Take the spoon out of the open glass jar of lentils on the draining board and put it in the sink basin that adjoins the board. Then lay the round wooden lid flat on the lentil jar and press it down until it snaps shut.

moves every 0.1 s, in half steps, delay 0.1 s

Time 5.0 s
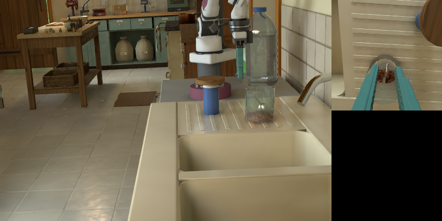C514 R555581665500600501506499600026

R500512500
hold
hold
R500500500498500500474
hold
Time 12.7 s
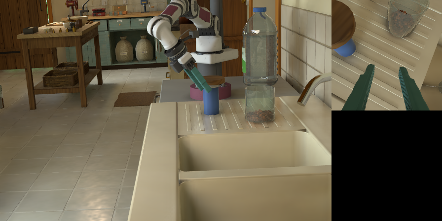C514 R526586660557580520531501405040

R477484565563564474500
R477488563565562472500
R478490561566560470500
R476494561568558469500
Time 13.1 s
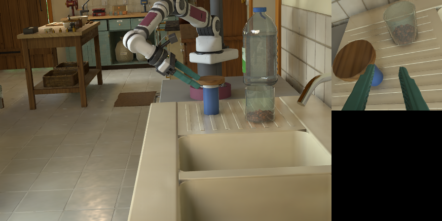C514 R521583675583553517486549414040

R474498560569554465500
R472504558569552463500
R472506556569548461500
R473510554568544459500
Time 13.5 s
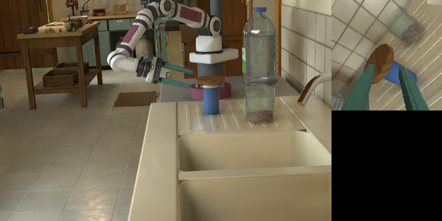C514 R516583686596527502478584451040

R475514551564542458500
R492512537550532466500
R508508524535522475500
R516506511518510487500
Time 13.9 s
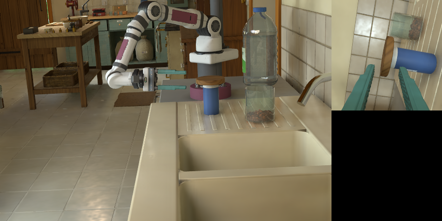C514 R513585695598501478498600497040

R518504501507502495500
R512502498502500500500
R504500499
hold
